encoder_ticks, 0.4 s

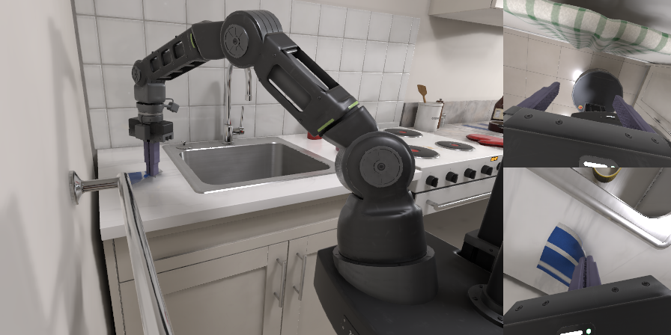R joints 33 30 -37 67 10 68 71, 349 -699 945, 3 -3 -100, -68 73 -5, 2. L joints 22 -19 33 126 -10 74 12, 327 197 1068, 0 0 -100, 0 -100 0, 110. Torso joints 541. Camera 461 147 1246, -42 -84 -33, -90 44 4
2425,2388,1625,2806,2165,2819,2858,2,2302,1829,2420,3477,1935,2892,2180,110,541

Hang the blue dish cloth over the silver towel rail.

2331,2252,1610,2889,2093,2800,2865,0,2302,1829,2420,3477,1935,2892,2180,110,541
